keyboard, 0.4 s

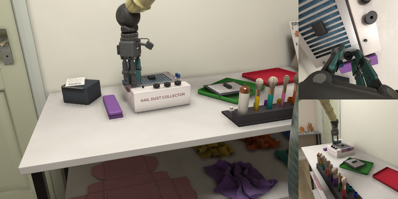R -76 281 941, 0 100 0, -33 0 -94, 32. Base. Camera 387, -2 37 93, 100 4 0

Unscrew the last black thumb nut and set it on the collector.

> s1 x14
